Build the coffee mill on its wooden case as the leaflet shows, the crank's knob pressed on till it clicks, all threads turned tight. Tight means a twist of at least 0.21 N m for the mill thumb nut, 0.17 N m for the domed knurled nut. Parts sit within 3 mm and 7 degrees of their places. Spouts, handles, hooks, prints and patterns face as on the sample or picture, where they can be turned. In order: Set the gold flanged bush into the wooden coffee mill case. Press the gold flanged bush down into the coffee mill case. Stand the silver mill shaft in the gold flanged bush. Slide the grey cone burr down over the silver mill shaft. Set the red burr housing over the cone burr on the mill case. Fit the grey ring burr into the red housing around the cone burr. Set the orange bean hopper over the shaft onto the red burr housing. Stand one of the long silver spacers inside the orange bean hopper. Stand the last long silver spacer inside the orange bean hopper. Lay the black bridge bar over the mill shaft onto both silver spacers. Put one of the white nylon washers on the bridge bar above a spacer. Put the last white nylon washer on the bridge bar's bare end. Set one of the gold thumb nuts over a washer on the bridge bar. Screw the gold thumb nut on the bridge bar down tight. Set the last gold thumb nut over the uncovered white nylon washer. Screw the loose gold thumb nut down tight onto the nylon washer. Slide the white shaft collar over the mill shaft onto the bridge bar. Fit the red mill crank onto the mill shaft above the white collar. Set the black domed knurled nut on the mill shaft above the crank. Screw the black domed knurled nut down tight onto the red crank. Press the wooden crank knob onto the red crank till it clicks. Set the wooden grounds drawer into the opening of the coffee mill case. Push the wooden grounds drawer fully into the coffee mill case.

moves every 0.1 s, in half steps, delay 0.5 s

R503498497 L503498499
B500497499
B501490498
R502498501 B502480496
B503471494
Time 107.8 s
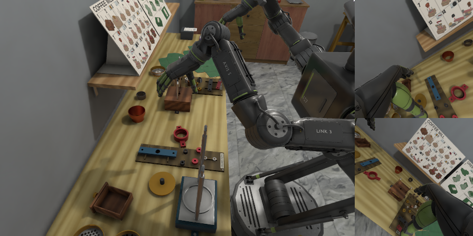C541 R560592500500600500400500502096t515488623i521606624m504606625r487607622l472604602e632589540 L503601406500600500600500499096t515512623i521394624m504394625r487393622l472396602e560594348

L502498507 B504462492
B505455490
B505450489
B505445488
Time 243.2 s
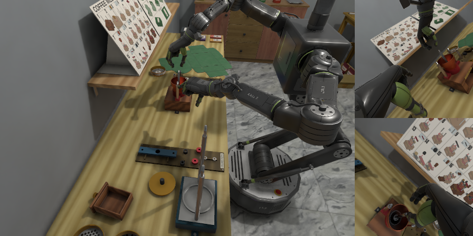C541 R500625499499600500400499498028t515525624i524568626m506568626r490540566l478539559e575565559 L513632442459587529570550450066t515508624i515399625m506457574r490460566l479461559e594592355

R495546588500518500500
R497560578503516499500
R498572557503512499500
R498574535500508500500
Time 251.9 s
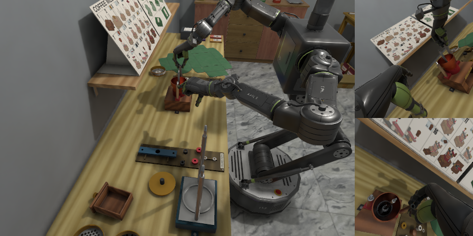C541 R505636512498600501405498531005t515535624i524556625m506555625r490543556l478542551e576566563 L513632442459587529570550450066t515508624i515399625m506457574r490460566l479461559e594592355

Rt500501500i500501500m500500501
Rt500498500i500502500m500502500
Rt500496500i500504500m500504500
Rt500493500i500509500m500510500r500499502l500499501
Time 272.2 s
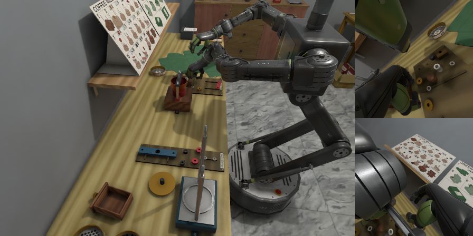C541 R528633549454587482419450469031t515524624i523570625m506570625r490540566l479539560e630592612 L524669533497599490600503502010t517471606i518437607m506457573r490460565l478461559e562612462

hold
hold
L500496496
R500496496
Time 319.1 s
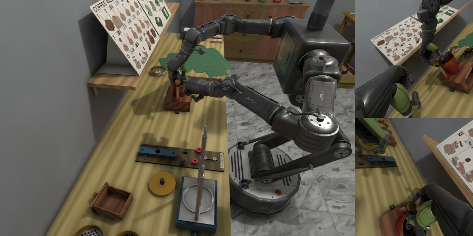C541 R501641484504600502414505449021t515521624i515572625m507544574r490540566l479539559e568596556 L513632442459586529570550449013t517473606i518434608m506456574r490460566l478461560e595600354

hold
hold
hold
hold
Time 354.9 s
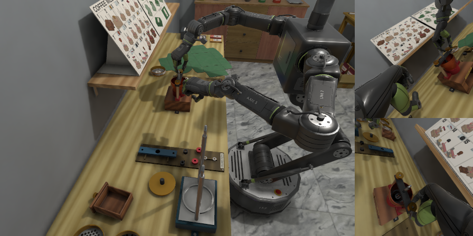C541 R505641511504600502413505451009t512530624i516564625m507544563r490541557l478541552e578590577 L513632442459586529570550449013t517473606i518434608m506456574r490460566l478461560e595599354

R501496509501540498500t516545475m500500499
R501496509502538501500
R501496509502528501500
R501496509503520499500t518545474
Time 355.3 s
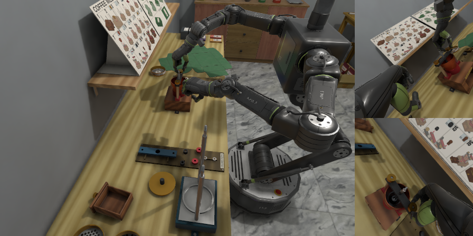C541 R505641511505600500403505478008t509531623i516564625m507545563r490542556l478542551e577588576 L513632442459586529570550449013t517473606i518434608m506456574r490460566l478461560e595599354

R503496510501516498500
R503496510501516498500e495492490
R503498503500500500500e499500497
Rt520545474
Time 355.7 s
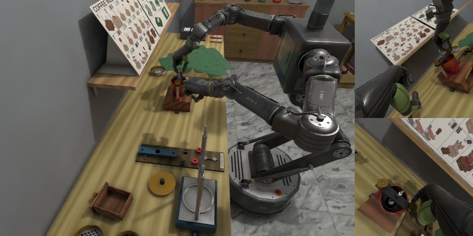C541 R505641511505600499400505506008t508531623i517563625m507545562r489543556l478542551e575587572 L513632442459587529570550450013t517473606i518434608m506456574r490460566l478461560e595599354

hold
hold
hold
Ri508456474
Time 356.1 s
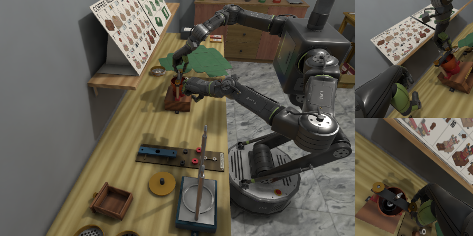C541 R505641511505600498402505518008t508531623i517564625m507545562r489543556l478542551e574586570 L513632442459587529570550449013t517473606i518434608m506456574r490460566l478461560e595599354

Rt511523492i502477491
Rt500499500i500501500
Rt500498500i500503500
Rt501497500i501504500
Rt503491500i499508500m500499503r500498502l500499502
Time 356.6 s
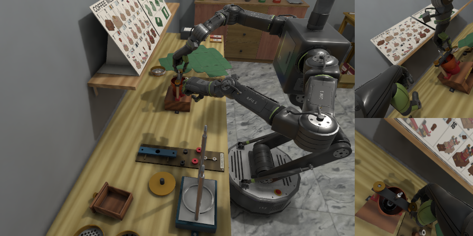C541 R505641511505600498401505514008t509531623i517564625m507545562r489543556l478542551e575587571 L513632442459586529570550449013t517473606i518434608m506456574r490460566l478461560e595599354

Rt505492501i498508500m500498507r500499504l501498503
Rt505495501i498504500m500499509r501497505l501498506
Rt504500501i499498500r500499506l500499504
R502488501m499500505l500500502
R502472501t501501500r500501503l500500502
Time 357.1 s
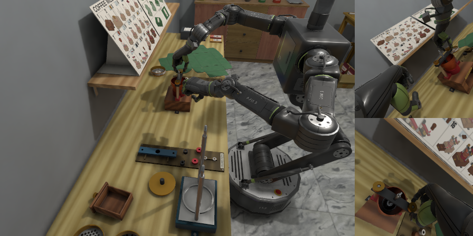C541 R505641511505600498401505515013t508528623i517568625m507545562r489543556l478542551e575587571 L513632442459586529570550449013t517473606i518434608m506456574r490460566l478461560e595599354

R502466501r500500502
R504468501r500500502
R504476501l501500501
Rr500500501l501500501
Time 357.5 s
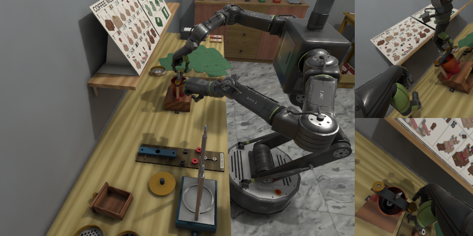C541 R505641511505600498401505515022t514521624i515573625m507543571r490540562l478539556e575587571 L513632442459586529570550449013t517473606i518434608m506456574r490460566l478461560e595599354

hold
hold
Ri499500500
Rt500496501i500506501m500501506
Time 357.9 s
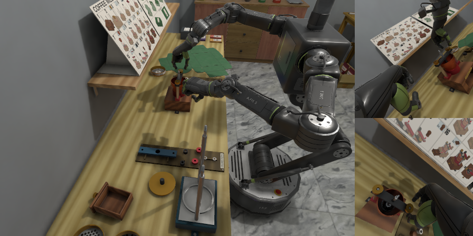C541 R505635511505600498401505515020t515522624i515572625m506543574r490540565l478539558e575584570 L513632442459586529570550449013t517473606i518434608m506456574r490460566l478461560e595599354

Rt500485502i501515502m499507526
Rt500474500i504523500m498531544
Rt501472497i506523498m499553541
Ri506518497m501549522
Ri505510498m502533505
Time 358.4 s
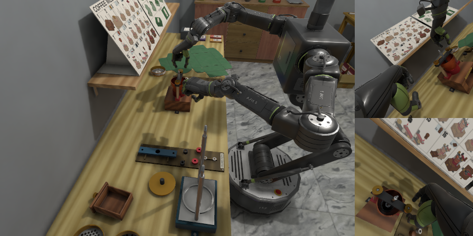C541 R505634511505600499401505515021t515522624i515572626m506543574r490540566l479539559e575584570 L513632442459586529570550449013t517473606i518434608m506456574r490460566l478461560e595599354

Rm502515500
hold
hold
R505486515499498502500t500514501i500488501m500490500
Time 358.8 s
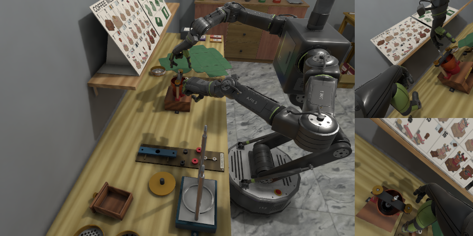C541 R505634511505600499401505515082t515494624i520599626m504583624r490540566l479539559e575584570 L513632442459586529570550449013t517473606i518434608m506456574r490460566l478461560e595599354

R509478529499496502500t500518501i500484501m500487500
R514498554499494502500t499516501i500487500m500488500
R521528576501490503500t499514500i500488500m500488500e537516561
R524544590501490503500t500514500i500487500m500488500e550524572
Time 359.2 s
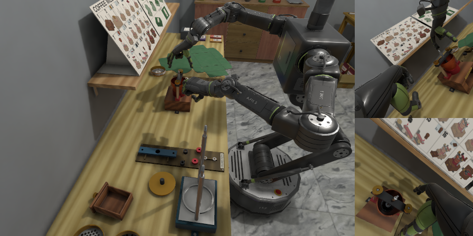C541 R505634511505600499401505515096t515488623i524605624m507606625r490540566l479539559e575584570 L513632442459586529570550449013t517473606i518434608m506456574r490460566l478461560e595599354

R524546590500490504500t500513500i500487500m500488500e552528566
R525548588500488504500t500509500i500489500m500488500e554526561
R524550586501488503500t500502500i500495500m500489500
R521560576501490503500t500501500i500497500m500495500
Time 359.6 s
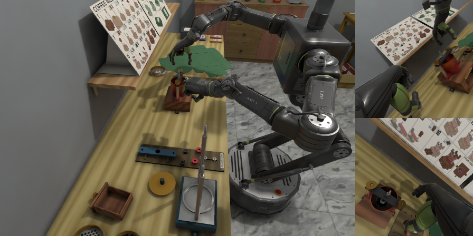C541 R507634519504600499401504511069t515506624i524589625m506592625r490540566l479539559e578584576 L513632442459586529570550449013t517473606i518434608m506456574r490460566l478461560e595599354

R518572566501492503500t500501500i500498500
R514578548499494502500t501513498i499493499m500496499r500500498l500500499
R510580531t500504500i500498500m500497500r500500499l500499500
R505564515502498501500t501512497i499494499m500492498r500500498l500500499
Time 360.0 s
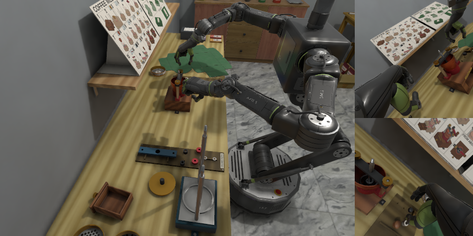C541 R512645539501600499400501503039t515521624i524573625m506576625r490540566l479539559e590589591 L513632442459586529570550449013t517473606i518434608m506456574r490460566l478461560e595599354

R502542505t500494501i501503501m500501501r500500501l500500501e497514497
R502520501m500503501e495506496
Re500500500
Ri500502500
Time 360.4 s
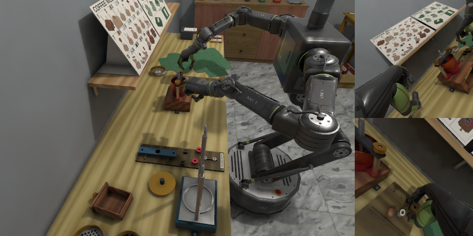C541 R515661551500600499400500497027t515527624i523568625m506571625r490540565l479539559e600597599 L513632442459587529570550449013t517473606i518434608m506456574r490460566l478461560e595599354

hold
hold
hold
R501498498
